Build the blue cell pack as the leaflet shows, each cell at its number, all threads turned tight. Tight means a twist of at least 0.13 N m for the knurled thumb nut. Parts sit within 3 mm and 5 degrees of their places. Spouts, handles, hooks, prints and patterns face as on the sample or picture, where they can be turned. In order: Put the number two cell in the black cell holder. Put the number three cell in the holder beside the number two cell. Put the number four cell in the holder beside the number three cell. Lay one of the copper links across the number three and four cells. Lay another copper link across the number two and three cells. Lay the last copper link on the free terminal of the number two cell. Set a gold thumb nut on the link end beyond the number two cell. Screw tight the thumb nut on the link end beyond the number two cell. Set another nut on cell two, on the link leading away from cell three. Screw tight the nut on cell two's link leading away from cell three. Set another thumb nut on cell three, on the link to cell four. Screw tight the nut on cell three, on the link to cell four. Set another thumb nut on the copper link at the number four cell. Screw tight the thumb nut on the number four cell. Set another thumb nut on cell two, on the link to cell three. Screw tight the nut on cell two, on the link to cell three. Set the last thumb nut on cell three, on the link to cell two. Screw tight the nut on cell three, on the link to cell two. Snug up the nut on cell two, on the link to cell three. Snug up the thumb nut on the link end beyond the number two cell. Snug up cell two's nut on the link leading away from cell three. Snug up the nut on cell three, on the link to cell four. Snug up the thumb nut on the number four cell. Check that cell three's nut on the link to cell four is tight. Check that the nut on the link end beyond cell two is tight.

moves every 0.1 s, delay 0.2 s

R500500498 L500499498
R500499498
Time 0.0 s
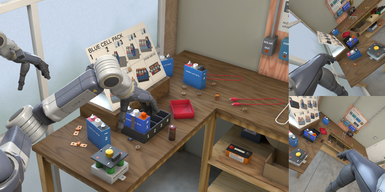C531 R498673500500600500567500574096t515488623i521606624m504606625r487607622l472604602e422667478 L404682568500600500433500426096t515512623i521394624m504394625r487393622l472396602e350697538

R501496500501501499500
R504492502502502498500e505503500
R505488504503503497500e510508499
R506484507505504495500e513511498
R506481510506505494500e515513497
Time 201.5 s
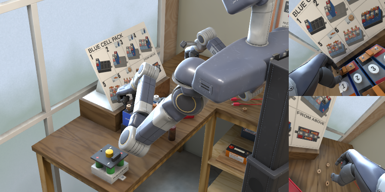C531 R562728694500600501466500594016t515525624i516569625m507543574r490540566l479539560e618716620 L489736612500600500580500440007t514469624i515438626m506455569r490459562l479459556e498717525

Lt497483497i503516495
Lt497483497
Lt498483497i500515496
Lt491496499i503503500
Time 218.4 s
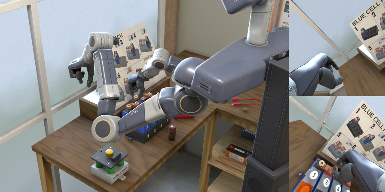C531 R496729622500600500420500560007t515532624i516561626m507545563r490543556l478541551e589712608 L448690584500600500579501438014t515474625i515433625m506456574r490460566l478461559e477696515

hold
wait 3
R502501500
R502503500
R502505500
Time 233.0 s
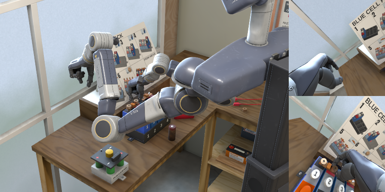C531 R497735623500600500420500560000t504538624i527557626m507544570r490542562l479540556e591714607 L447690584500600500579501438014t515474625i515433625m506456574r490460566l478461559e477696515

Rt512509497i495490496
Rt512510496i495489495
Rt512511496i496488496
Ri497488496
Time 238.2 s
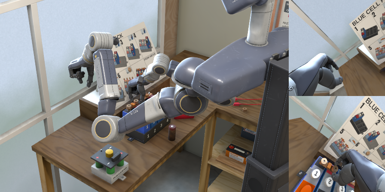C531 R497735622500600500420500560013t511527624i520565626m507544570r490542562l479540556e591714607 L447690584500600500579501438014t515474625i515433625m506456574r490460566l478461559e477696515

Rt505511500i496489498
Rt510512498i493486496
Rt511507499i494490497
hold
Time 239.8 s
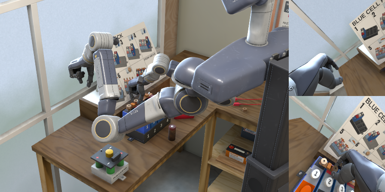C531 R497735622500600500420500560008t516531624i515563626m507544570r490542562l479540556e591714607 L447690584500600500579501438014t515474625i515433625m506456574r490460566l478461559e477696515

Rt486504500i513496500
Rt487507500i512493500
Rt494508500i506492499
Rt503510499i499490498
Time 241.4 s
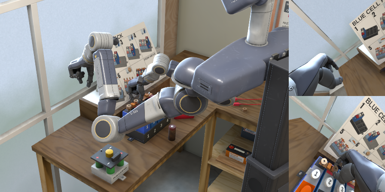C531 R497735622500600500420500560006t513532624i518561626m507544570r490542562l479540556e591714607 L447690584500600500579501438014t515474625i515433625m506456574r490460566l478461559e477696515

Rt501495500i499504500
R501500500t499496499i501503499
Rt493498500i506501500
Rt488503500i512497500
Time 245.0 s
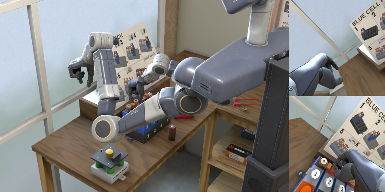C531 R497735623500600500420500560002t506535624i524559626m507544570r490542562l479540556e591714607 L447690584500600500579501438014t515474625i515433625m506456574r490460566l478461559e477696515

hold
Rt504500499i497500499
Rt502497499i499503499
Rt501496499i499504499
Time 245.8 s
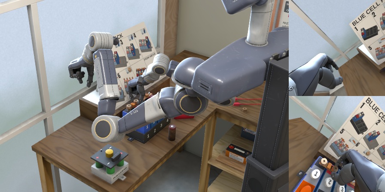C531 R497735622500600500420500560012t516528624i515565625m507544570r490542562l479540556e591714607 L447690584500600500579501438014t515474625i515433625m506456574r490460566l478461559e477696515

Rt492508500i507493500
Rt501510500i500491499
Rt508512499i494487497
Rt510512498i493486496
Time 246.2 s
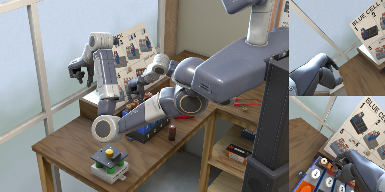C531 R497735622500600500420500560005t501533624i529561626m507544570r490542562l479540556e591714607 L447690584500600500579501438014t515474625i515433625m506456574r490460566l478461559e477696515

Rt511507499i495491497
hold
Rt511507498i495491496
Rt512508497
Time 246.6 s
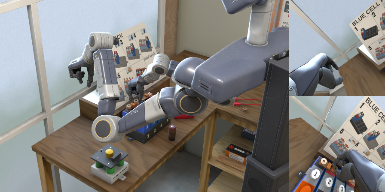C531 R497735623500600500420500560000t504537624i526557626m507544570r490542562l479540556e591714607 L447690584500600500579501438014t515474625i515433625m506456574r490460566l478461559e477696515

Ri494490496
Rt512510496i495489495
Ri495489495
Rt510513496
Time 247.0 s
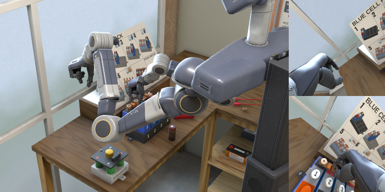C531 R497735623500600500420500560003t508534624i523559626m507544570r490542562l479540556e591714607 L447690584500600500579501438014t515474625i515433625m506456574r490460566l478461559e477696515

Ri499487496
Rt503499500i498502500
Rt502496500i499504500
Rt500496500i500504500
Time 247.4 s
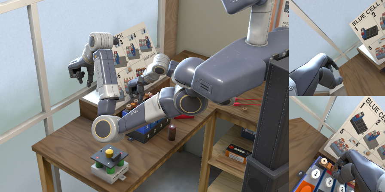C531 R497735622500600500420500560007t515531624i516561626m507544570r490542562l479540556e591714607 L447690584500600500579501438014t515474625i515433625m506456574r490460566l478461559e477696515

Rt494497500i505502500
Rt488501500i510499500
Rt485505500i513495500
Rt490508500i510493500
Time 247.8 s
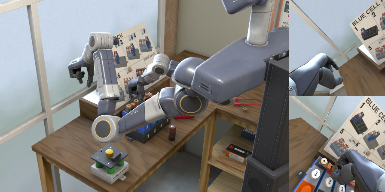C531 R497735622500600500420500560012t515528624i516565626m507544570r490542562l479540556e591714607 L447690584500600500579501438014t515474625i515433625m506456574r490460566l478461559e477696515

Rt498509499i503492499
Rt506512498i496489497
Rt510512498i493486496
Rt511507499i495490497
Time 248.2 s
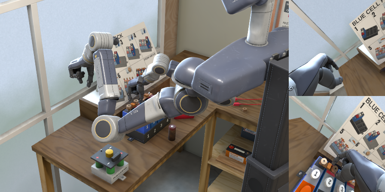C531 R497735623500600500420500560003t502534624i530560626m507544570r490542562l479540556e591714607 L447690584500600500579501438014t515474625i515433625m506456574r490460566l478461559e477696515

Ri495491497
Rt511507498
Ri495491496
Rt511509497i495490496
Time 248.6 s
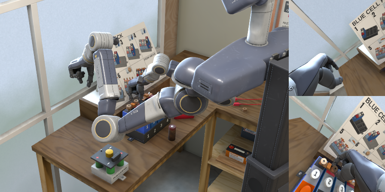C531 R497735623500600500420500560000t505536624i526557626m507544570r490542562l479540556e591714607 L447690584500600500579501438014t515474625i515433625m506456574r490460566l478461559e477696515

Rt511510497i494490496
Rt512511496
Ri496488496
Rt509513496
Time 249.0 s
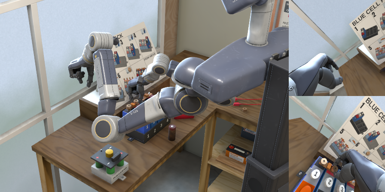C531 R496735622500600500420500560004t508533624i522560626m507544570r490542562l479540556e591714607 L447690584500600500579501438014t515474625i515433625m506456574r490460566l478461559e477696515

Rt504500500i497501500
Rt502497499i498504499
Rt501496499i499504499
Rt497497499i503503499
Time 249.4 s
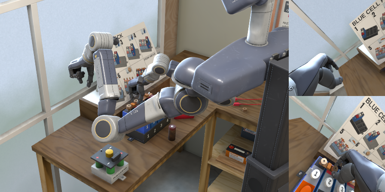C531 R497735622500600500420500560007t516531625i516562626m507544570r490542562l479540556e591714607 L447690584500600500579501438014t515474625i515433625m506456574r490460566l478461559e477696515

Rt491499500i509500500
Rt486504500i513496500
Rt487507500i512494500
Rt494508500i506493500
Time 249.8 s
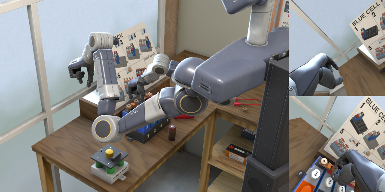C531 R497735622500600500420500560013t513528624i518566625m507544570r490542562l479540556e591714607 L447690584500600500579501438014t515474625i515433625m506456574r490460566l478461559e477696515

Rt502510500i498490499
Rt509512499i494487497
R502500499t511508499i493488496
Ri495491497
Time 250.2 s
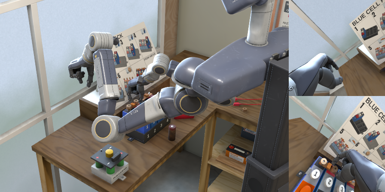C531 R497735623500600500420500560002t502536624i530559626m507544570r490542562l479540556e591714607 L447690584500600500579501438014t515474625i515433625m506456574r490460566l478461559e477696515

Rt510507498i495491496
Rt511508498i495491496
Ri494490496
Rt512509497
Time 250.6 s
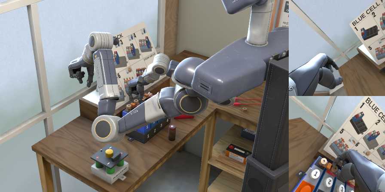C531 R497735623500600500420500560000t505536624i526558626m507544570r490542562l479540556e591714607 L447690584500600500579501438014t515474625i515433625m506456574r490460566l478461559e477696515

Rt512510496i495489495
Rt511512496
Rt510513496i497487496
Rt504500500i497500500
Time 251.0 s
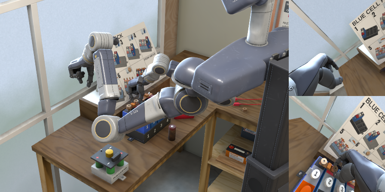C531 R497735623500600500420500560005t510532624i520561626m507544570r490542562l479540556e591714607 L447690584500600500579501438014t515474625i515433625m506456574r490460566l478461559e477696515

Rt503497500i498502500
Rt502495500i500504500
Rt500496499i501503499
Rt493499500i506501500
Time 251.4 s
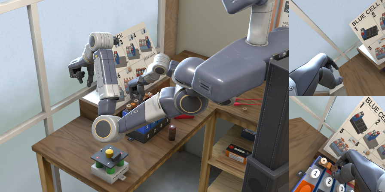C531 R497735623500600500420500560008t515531625i515563626m507544570r490542562l479540556e591714607 L448690584500600500579501438014t515474625i515433625m506456574r490460566l478461559e477696515

Rt487503500i511498500
Rt485506500i513494500
Rt491508500i509493500
Rt500509499i502491498
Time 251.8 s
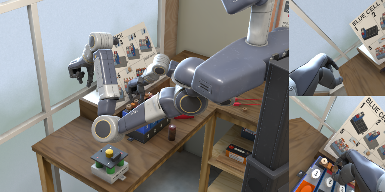C531 R497735622500600500420500560012t510528624i521565626m507544570r490542562l479540556e591714607 L447690584500600500579501438014t515474625i515433625m506456574r490460566l478461559e477696515

Rt507512499i495488497
Rt510512498i493486496
Rt510507499i494490497
Rt511506499
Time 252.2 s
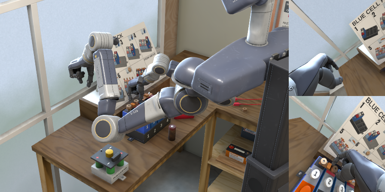C531 R497735623500600500420500560000t504537624i528558625m507544570r490542562l479540556e591714607 L447690584500600500579501438014t515474625i515433625m506456574r490460566l478461559e477696515

Rt511507498i495490496
Rt511508498i495490496
Rt510509497i494490496
Rt510510496
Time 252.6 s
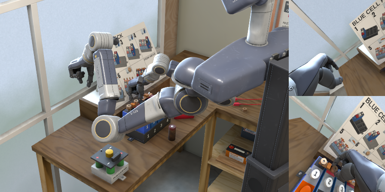C531 R497735623500600500420500560001t507535625i525559626m507544570r490542562l479540556e591714607 L447690584500600500579501438014t515474625i515433625m506456574r490460566l478461559e477696515

Rt510511495i496488495
Ri497487495
Rt508513496
Rt503499500i498501500
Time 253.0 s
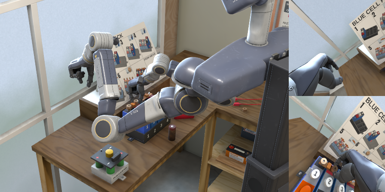C531 R497735623500600500420500560005t512533624i519561626m507544570r490542562l479540556e591714607 L447690584500600500579501438014t515474625i515433625m506456574r490460566l478461559e477696515

Rt501496500i499504500
Rt501495500i500505500
Rt496497500i504503500
Rt490500500i510499500
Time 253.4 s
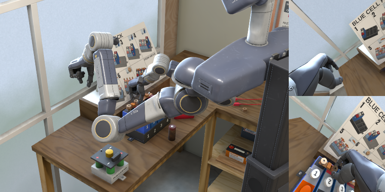C531 R497735623500600500420500560009t516530624i515563626m507544570r490542562l479540556e591715607 L448690584500600500579501438014t515474625i515433625m506456574r490460566l478461559e477696515

Rt486505500i513495500
Rt487507500i511493500
Rt495509500i504492499
Rt504511499i497490498
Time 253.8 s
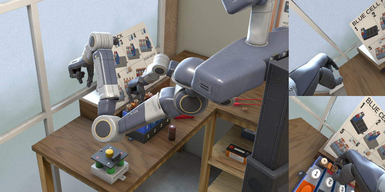C531 R497735622500600500420500560011t507529624i524564626m507544570r490542562l479540556e591714607 L447690584500600500579501438014t515474625i515433625m506456574r490460566l478461559e477696515

Rt510513498i493486496
Rt511507499i494489497
Rt510506499i495491497
Rt510506498
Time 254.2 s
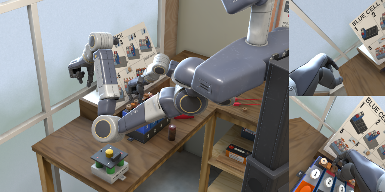C531 R497735623500600500420500560000t504538624i527557626m507544570r490542562l479540556e591714607 L447690584500600500579501438014t515474625i515433625m506456574r490460566l478461559e477696515

Rt511507498i495491496
Rt511508497i494490495
Rt511509497
Rt511511496i495489495
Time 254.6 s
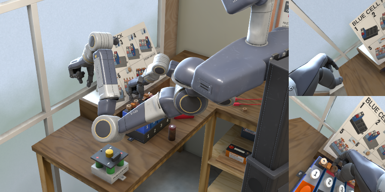C531 R497735623500600500420500560001t506535624i525558626m507544570r490542562l479540556e591714607 L447690584500600500579501438014t515474625i515433625m506456574r490460566l478461559e477696515

Rt511512496i497488496
hold
Rt505500500i498500500
Rt503497500i499503500
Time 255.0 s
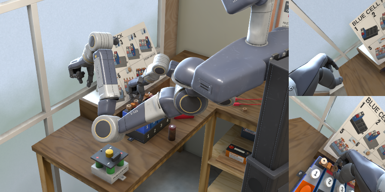C531 R497735623500600500420500560006t512532624i517561626m507544570r490542562l479540556e591715607 L447690584500600500579501438014t515474625i515433625m506456574r490460566l478461559e477696515

R500499498t501495500i499504500
Rt499496499i502503499
Rt492499500i508500500
Rt487503500i512497500
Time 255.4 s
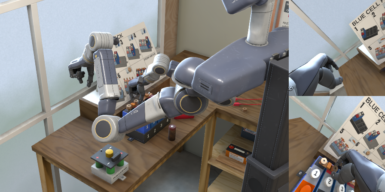C531 R497735622500600500420500560011t517529624i515565626m507544570r490542562l479540556e591714607 L448690584500600500579501438014t515474625i515433625m506456574r490460566l478461559e477696515

Rt486507500i513494500
Rt492508499i507493499
Rt501510499i500491498
Rt508512499i494487497
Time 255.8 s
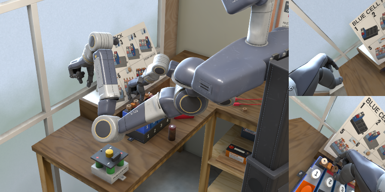C531 R497735622500600500420500560009t505530624i527563626m507544570r490542562l479540556e591714607 L447690584500600500579501438014t515474625i515433625m506456574r490460566l478461559e477696515

Rt510512498i493485496
Rt510507499i494490497
Rt511506499
Rt511506499i494491496
